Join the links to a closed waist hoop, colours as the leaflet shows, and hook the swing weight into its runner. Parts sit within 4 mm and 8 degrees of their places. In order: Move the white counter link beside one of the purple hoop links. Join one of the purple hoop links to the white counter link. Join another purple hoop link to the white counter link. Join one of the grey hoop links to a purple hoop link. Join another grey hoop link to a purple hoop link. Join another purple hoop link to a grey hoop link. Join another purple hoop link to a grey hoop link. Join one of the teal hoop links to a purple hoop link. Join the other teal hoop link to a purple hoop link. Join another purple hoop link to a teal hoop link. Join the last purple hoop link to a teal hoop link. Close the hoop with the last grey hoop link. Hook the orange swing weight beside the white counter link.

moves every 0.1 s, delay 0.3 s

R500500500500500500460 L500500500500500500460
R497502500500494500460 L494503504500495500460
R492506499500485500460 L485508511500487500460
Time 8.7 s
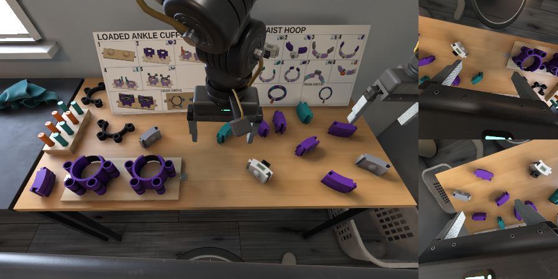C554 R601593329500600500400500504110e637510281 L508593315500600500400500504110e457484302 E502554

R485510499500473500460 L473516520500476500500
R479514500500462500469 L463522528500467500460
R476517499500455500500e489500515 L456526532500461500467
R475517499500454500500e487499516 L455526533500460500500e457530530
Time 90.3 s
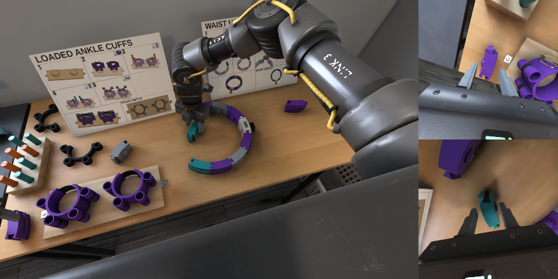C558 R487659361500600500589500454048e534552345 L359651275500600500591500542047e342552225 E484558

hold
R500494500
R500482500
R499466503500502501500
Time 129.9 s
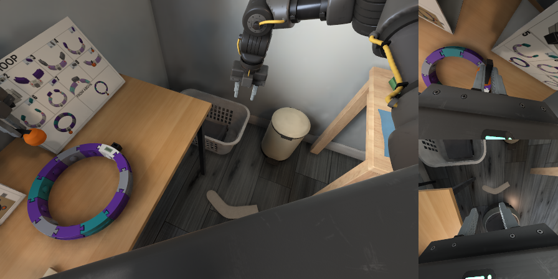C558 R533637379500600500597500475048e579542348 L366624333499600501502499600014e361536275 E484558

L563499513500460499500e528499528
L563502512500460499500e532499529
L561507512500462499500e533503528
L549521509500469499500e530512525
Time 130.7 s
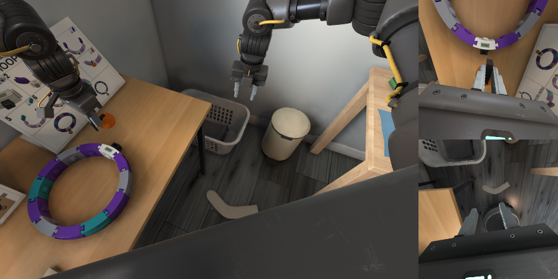C558 R533637379500600500597500475048e579542348 L417630343499600499411500546014e385539299 E484558

L499518499
L500509500
L500505500500500500500
L500503500
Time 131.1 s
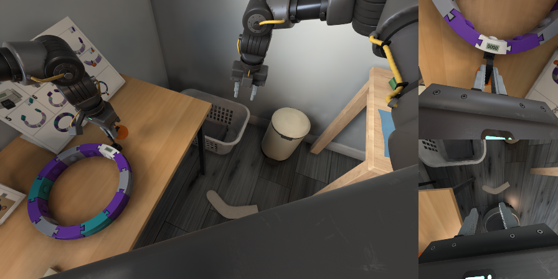C558 R533637379500600500597500475048e580542348 L419647343499600500410500543014e387549300 E484558

hold
hold
hold
hold
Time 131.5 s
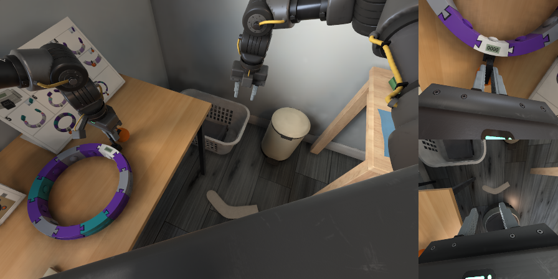C558 R533637379500600500597500475048e579542348 L418650343499600500410500543014e387550301 E484558

L500500500
L501502500
L501505499
L501508499
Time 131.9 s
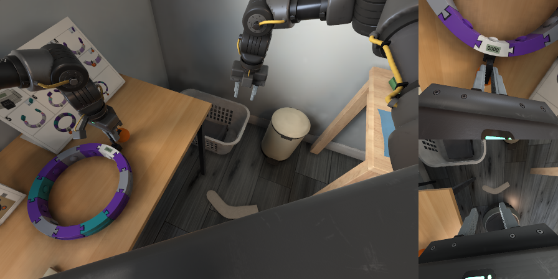C558 R533637379500600500597500475048e579542348 L418650344499600500410499543014e387550301 E484558

L500510500
L500510500
L500507500
L500505500
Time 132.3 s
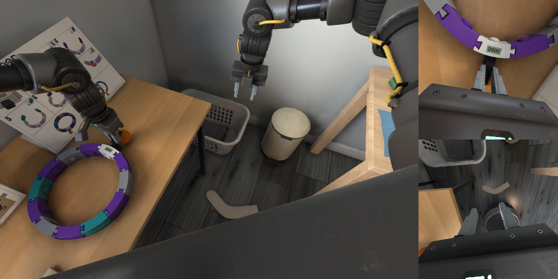C558 R533637379500600500597500475048e579542348 L419653343499600500410500543014e388552301 E484558

hold
L501500499
hold
L500500499500501499500
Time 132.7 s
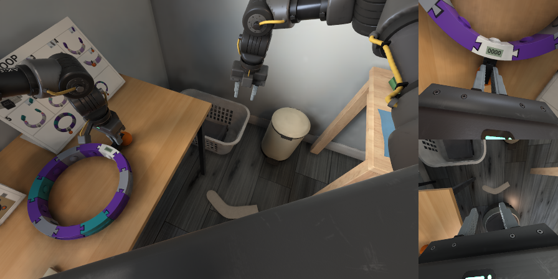C558 R533637379500600500597500475048e579542348 L419656344499600500410500543014e388555301 E484558

L500500500
hold
hold
L501501500500500500534
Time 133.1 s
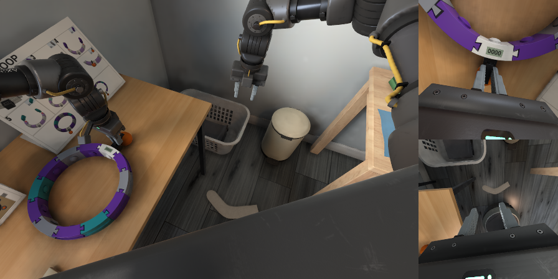C558 R533637379500600500597500475048e579542348 L419656344500600500410500544014e388555301 E484558

hold
hold
hold
hold
L499499499
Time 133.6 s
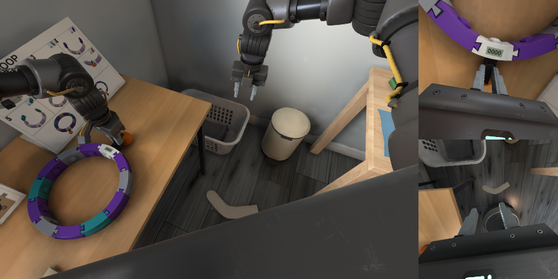C558 R533637379500600500597500475048e579542348 L419656344500600500410500544030e388555301 E484558

L500493500
L500482501
L501469503
L502457506
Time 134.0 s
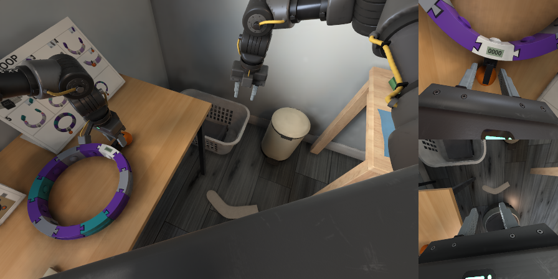C558 R533637379500600500597500475048e579542348 L419656344500600500410500544048e388555301 E484558

L502455508e503467500
L502463507e504472500
L501478504e503485500
L500490502
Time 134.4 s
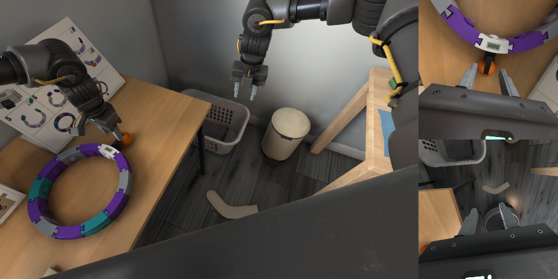C558 R533637379500600500597500475048e579542348 L419642345500600500410500544048e388544301 E484558

hold
hold
hold
hold
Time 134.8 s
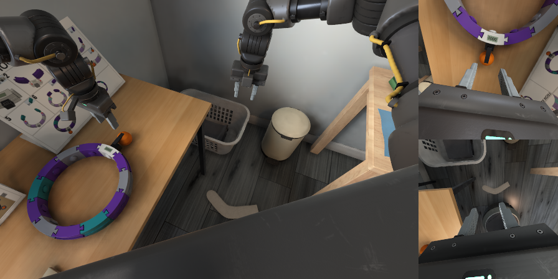C558 R533636379500600500597500475048e579542348 L419634347500600500410500544048e388540301 E484558

hold
hold
hold
hold
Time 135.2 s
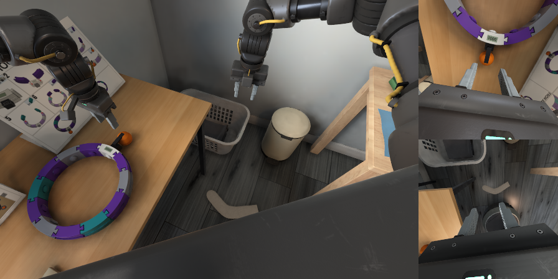C558 R533636379500600500597500475048e579542348 L419634347500600500410500544048e388540301 E484558

hold
hold
hold
hold
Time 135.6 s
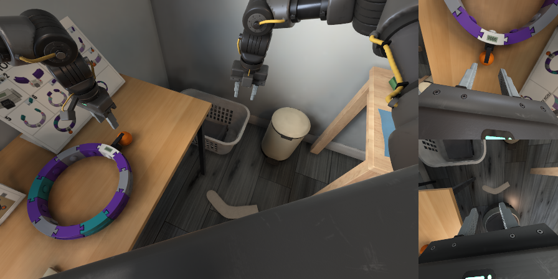C558 R533636379500600500597500475048e579542348 L419634347500600500410500544048e388540301 E484558

done
